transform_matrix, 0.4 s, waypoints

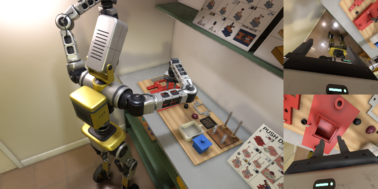R 504 -187 164, -2 0 -100, 20 -98 0, 42. L 343 212 567, 0 0 -100, 0 -100 0, 110. Base. Camera -438 -604 987, 61 44 -66, 59 -81 0
right matrix: 0.979 0.201 -0.018 0.504 0.201 -0.980 -0.003 -0.187 -0.018 -0.001 -1.000 0.164; gripper: 0.042
left matrix: 1.000 0.001 -0.001 0.343 0.001 -1.000 -0.001 0.212 -0.001 0.001 -1.000 0.567; gripper: 0.110
base: 0.000 0.000 0.000

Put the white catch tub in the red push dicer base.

right matrix: 0.995 -0.025 -0.098 0.471 -0.025 -1.000 0.001 -0.281 -0.098 0.002 -0.995 0.147
left matrix: 1.000 0.001 -0.001 0.343 0.001 -1.000 0.000 0.212 -0.001 0.000 -1.000 0.567
